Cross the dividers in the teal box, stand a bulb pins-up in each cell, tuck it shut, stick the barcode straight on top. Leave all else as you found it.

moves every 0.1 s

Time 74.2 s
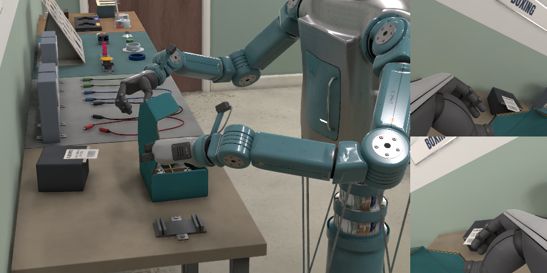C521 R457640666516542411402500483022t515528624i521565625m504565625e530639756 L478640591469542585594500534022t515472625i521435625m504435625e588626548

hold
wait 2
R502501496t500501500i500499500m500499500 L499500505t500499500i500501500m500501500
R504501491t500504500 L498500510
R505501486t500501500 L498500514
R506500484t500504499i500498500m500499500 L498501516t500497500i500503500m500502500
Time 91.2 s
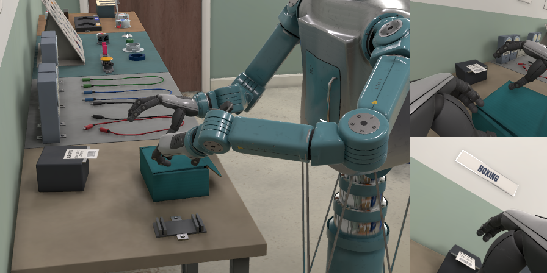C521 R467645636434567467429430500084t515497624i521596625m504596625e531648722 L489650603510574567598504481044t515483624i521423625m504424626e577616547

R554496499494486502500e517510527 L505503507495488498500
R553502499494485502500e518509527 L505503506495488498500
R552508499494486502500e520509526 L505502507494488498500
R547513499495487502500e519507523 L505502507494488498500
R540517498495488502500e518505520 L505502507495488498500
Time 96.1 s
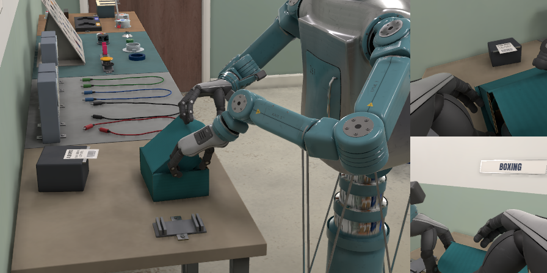C521 R500639635488569428411460477059t515506624i521579625m504581625e525640745 L494659612487588546593495536044t514483624i521423625m504423626e577618548

R485500503502498481500t500504500i500497500m500497500 Lt499497500
R484503503502499481500t500512499i500490499m500494499
R486504502501499483500t500503500i500501500m500499500
R488506502501499486500t500510500i500497500m500498500
R492506501501499492500t500498501i500505501m500502501 Lt499498500
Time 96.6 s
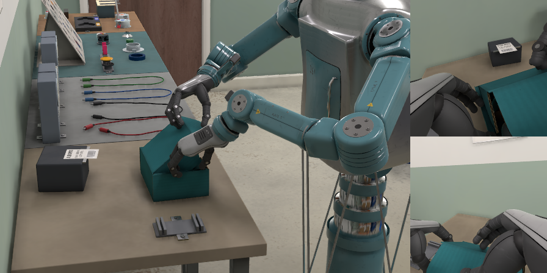C521 R494640637511571430404490474044t515517624i521576625m504577625e519633746 L494659612487588546593495536044t514483624i521423625m504423626e577618548

R495505501t500498500
R498505501499500503500t500497500i500502500
R500505500497500508500
R502506500496500512500t499501500i500499500m500499500 Lt499498500
R502507500496500514500i500499500m500498500
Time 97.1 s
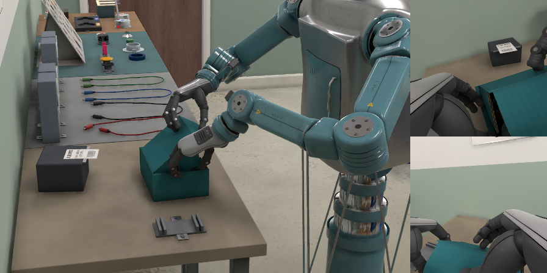C521 R493643637506569428405482474047t516516624i521577625m504578625e522635748 L494659612487588546593496536044t515483624i521423625m504423626e577618548

R501508500496500516500t499504500i500497500e517513507
R501508500495500517500t500509499i500495499m500497499e519514506
R501508500495500517500t500510499i500494499m500497499
R500509500495500517500t500510498i500494499m500496499
R500509500496501518500t500509498i500495499m500496499
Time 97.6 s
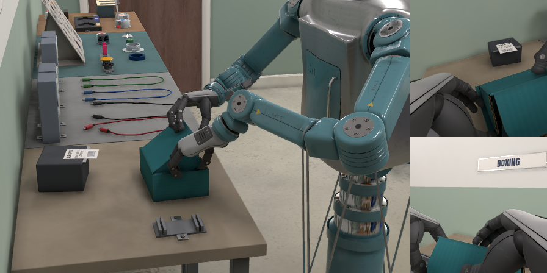C521 R493645637489563423414455476037t516522624i521572625m504576625e532643751 L494659612487588546593496536044t515483624i521423625m504423626e577618548

R501510500496501518500t499508499i500496500m500495500
R501510500497502518500i500496500 Lt499499501
R501510500497502518500m500496500
R501511500499503515500t499507499i500495499m500495499e535518490
R502512500501504510500e528514490
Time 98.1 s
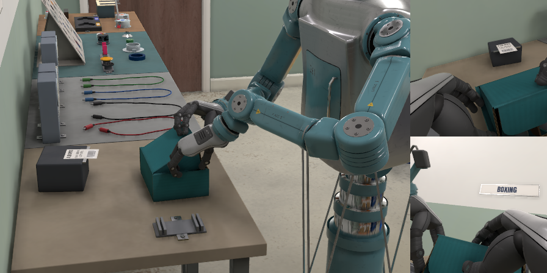C521 R494650637467551420434428481027t517527624i521568625m504571625e549653748 L494659612487588545593496536044t515483625i521423625m504423626e577618548

R502510500502505508500t499503500i500498500m500499500e524511490
R502510500502505507500t500499500i500501500m500501500 Lt499499499
R502509500502505506500t500498500i500503500m500503500
R501509500502504505500t500497500i500503500m500503500
R500506500501503503500
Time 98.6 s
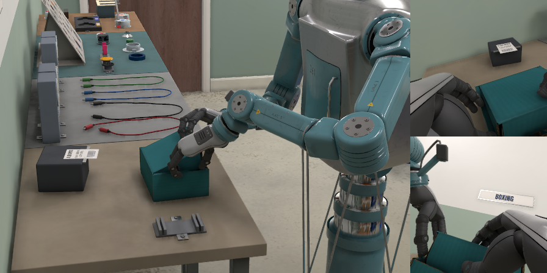C521 R495654637455549425442421483030t517526624i522569625m504573625e561658743 L494659612487588545593496536045t515483624i521423625m504423626e577618548

R499503500m500501500
hold
Lt499499500
Rt498499500
Rt498498499i500501500m500501500
R499501500501500498500i499502500
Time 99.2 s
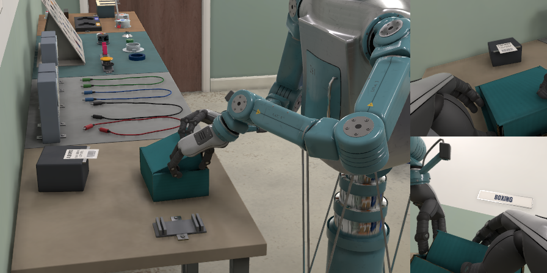C521 R495655637454549426442420484034t517524624i522571625m504574625e563658742 L494659612487588545593496536045t515483624i521423625m504423626e577618548

R499501500502500495500t498497500i499503501m500502500
R499501500503500490500t498496500i499504500m500503500
R500502501504500486500t498495500i500504500m500503500 L500505501
R501503501505500483500t497492501i501505500m500505500 L500500500
R503505501505500482500t499495501i501503500 L501495498t500497501i500503500m500503500
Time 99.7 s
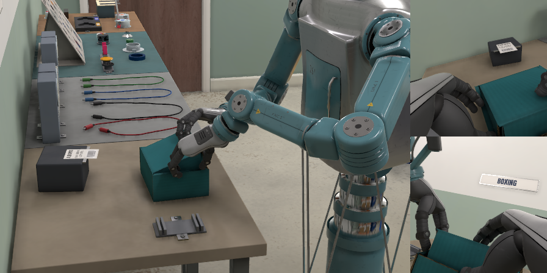C521 R496656638466562429426436479047t515517624i521577625m505581625e551654746 L494659612487588545593495536044t515482624i521423625m504423626e577618548

R504507501505500482500t500496501i500504500m499504500 L500489496500501501500t500496500i500505500m500506500
R505509501505500483500 L500486494502504501500t501495500
R504510500504500487500t500499500 L500488493504509501500t500495500i500505500m500506500
R503511500502500491500e492496501 L498492492506513502500t500496500i500505500m500506500
R502511500501500495500m500498501e496498502 L495495492507516503500t500496500i500505500m500506500
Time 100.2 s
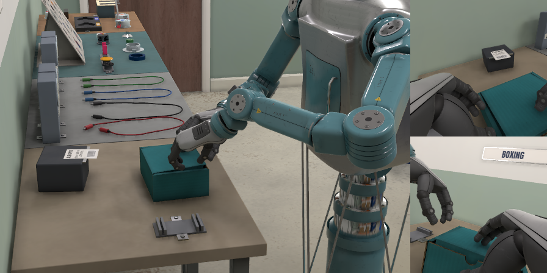C521 R499660638481573434413456476054t515514624i521580625m504586625e544651747 L494653609492585552597496522029t515476624i521431625m504432626e580613544

R501509500501500497500m500496501e499499501 L493496491508517503500t500496500i500505500m500506500
Re501500500 L492496490508517503500t500496500i500505500m500506500
Rm500494500 L492496490508517504500t500496500i500505500m500506500
R500496499 L492497491508517504500t500495500i500505500m500506500
R499490499t500502500i500497500m500495499 L491496492508517503500t500495500i500505500m500506500
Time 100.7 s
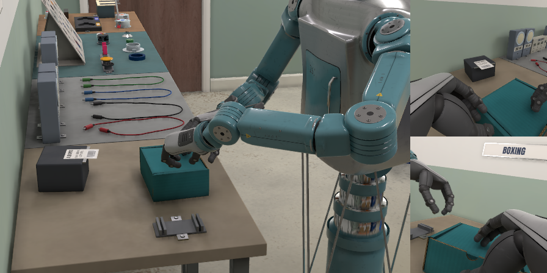C521 R499661639482574435413458476052t515514624i521580625m504582626e544651747 L490651604505576564600501491015t515470624i521438625m504441626e580610543

R494480499501503502500t500508500i500492500m500493499 L492496493507516503500t500495500i500505500m500506500
R486474499504507504500t500511500i500488500m500490499 L493496494506515503500t500495500i500505500m500506500
R474474499506511505500t500511500i500489500m500488500 L496499496505511502500t500495500i500505500m500506500
R464479498507513506500t500503500i500496500m500490500 L497500498503507502500t500495500i500505500
R458486497508514507500t500503500i500497500m500496500e481496470 L499501499501503501500t500495500i500506500m500502499
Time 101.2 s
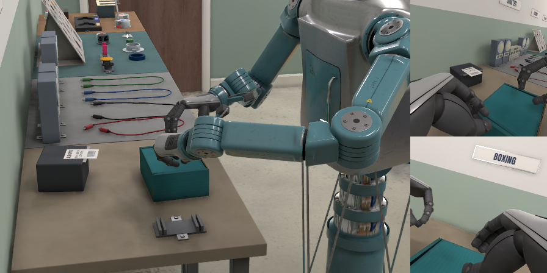C521 R488650638469576443413453485029t515525624i521568625m504569625e538650738 L488649602515571569596507473002t515464625i521445626m504449626e574615548

R455491497508515507500i500499500m500501500e481494470 Lt500495500e499498499
R454497496508515507500t501510498i500493499m500499499e484494470 Lt500495500
R454501496507514507500t500501500i500501500m500500501e487493470 Lt500496499i499503499m500501500
R454504496507514507500t501509498i500495499m500496499e489492470 Lt501489496i499509497m501504499
R454507496508515507500t499497501i500502501m500499501e489490469 Lt502480491i498515494m501507497
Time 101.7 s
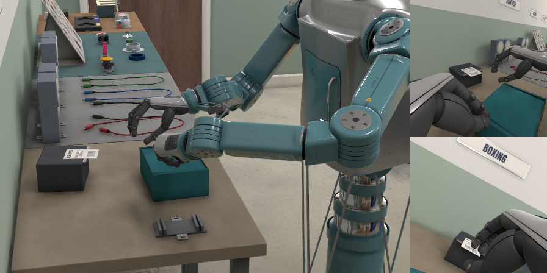C521 R461649637446578468418443501020t516531623i521564625m504567625e529647722 L488649602515571569596507472000t515458624i521449626m504451625e574614548

R455509496508515507500m500499500e489488467 Lt501488495i499510496m500504498
R455510496508514508500e489486466 Lt501497499i500504498m500500499
R458510496507513507500e490484466 Lt501499499i501503499m500499500
R464511497506511506500e492482468 Li501502499
R475510497504508504500e494484476 Lt500498499
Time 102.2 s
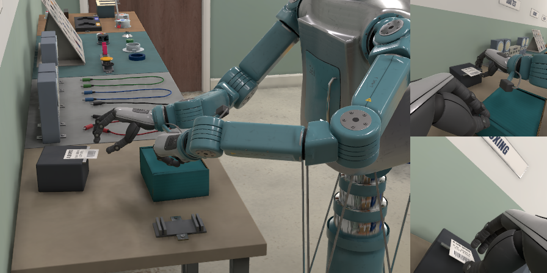C521 R439654636432573492427433511024t515527625i521566626m504567625e524639704 L488649602515571569596507472000t515459624i522449626m504451624e574614548

R485508498503505503500e495488485
hold
R498501500 Li499502499
hold
R500501500
hold
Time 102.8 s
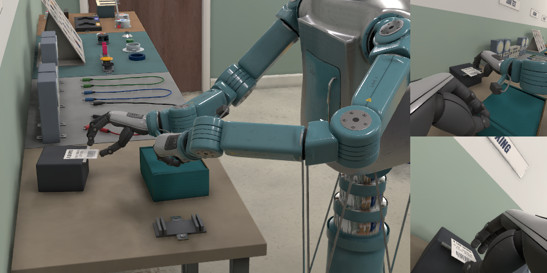C521 R437656636431572496428431512024t515527625i521566626m504567625e523636700 L488649602515571569596507472000t515459624i521449625m504451624e574614548

R499503500
R498507500
R495509500e496495498
R492508500e493491497
R492504500t500506500i500494500m500495500e494491497
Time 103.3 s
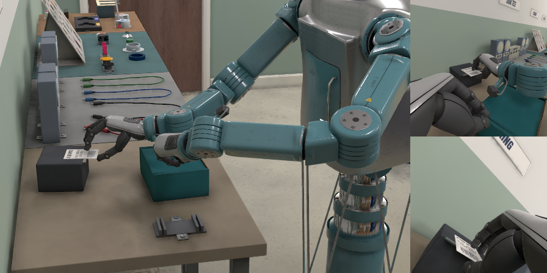C521 R434659636430572496428431512024t515527625i521566626m504567625e521634699 L488649602515571569596507472000t515459624i521449625m504451624e574614548

R495501500e495494498
Ri500494500m500495500e495496500
Rt500505500i500494500m500495500
R500499500t500505500i500494500m500495500
R500498499t500505500i500494500m500495500
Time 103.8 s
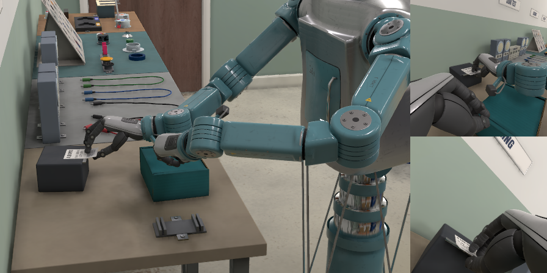C521 R433659636431572496428431512008t515535625i521557626m504559625e520632699 L488649602515571569596507472000t515459624i521449625m504451624e574614548

R499498500t500505500i500493500m500495500
R500498500t500505500m500495500 Li500503499
R500499500t500505500i500497499m500497500
Rt500504499i500496499m500499499
Rt501508497i499493497m500497498
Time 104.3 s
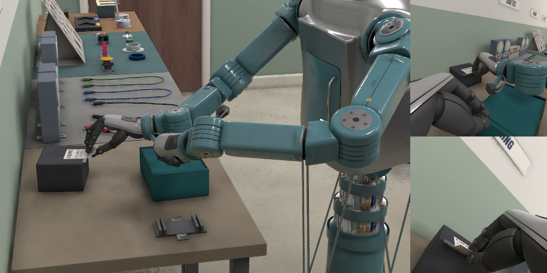C521 R433658636431572496428431512000t515540625i521553626m504556626e519632699 L488649602515571569596507472000t515459624i522449625m504451624e574614548

Rt501512495i499489496m500495497
Rt501512495
Ri499490496
hold
R501500500t501510496
R501498500
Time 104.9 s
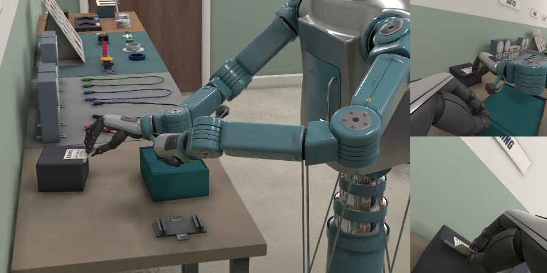C521 R433658636430572495428431512000t515541624i521552626m504555625e519632699 L488649602515571569596507472000t515459624i522449625m504451624e574614548

R501494500
R503488500e496497505
R505484500
R507479501499496503500
R512477501499493505500t501505498i499493497m500498498
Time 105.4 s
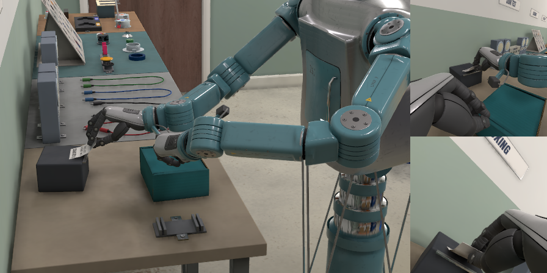C521 R435651636430571493429430511000t515542623i521551626m504554625e518631703 L488649602515571569596507472000t515459624i522449625m504451624e574614548

R528480502499493505500t501506498
R544486500500494504500t501508498i499492497m500497499e506515524
R554495498500495503500t501510497e510517519
R556500497500496503500i500491496m501497499e514518514 L500500500i499503499
R557502497499496503500e517518510
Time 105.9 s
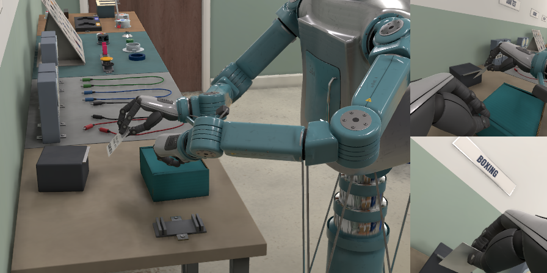C521 R457645635426566485433426504000t515542624i521551626m504554625e521639714 L488649602515571569596507472000t515459624i522449625m504451624e574615548

R557502497499496503500e517516508 Lt501497500
R554502497500496503500t501510496m500496498e516514506
R548503497500496502500e515513503
R535503498500497502500e512509502
R522504499 Lt500498499i500503499
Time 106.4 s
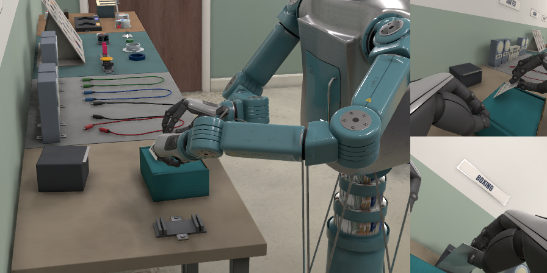C521 R481646634425562479436423501000t515542624i522551625m504554625e529646717 L488649602515571569596507472000t515458624i521449625m504451625e574615548

R510503499t501508497i498493497m500497498
Rt501506498i498494498m500498499
hold
R500500500
Rt501506498
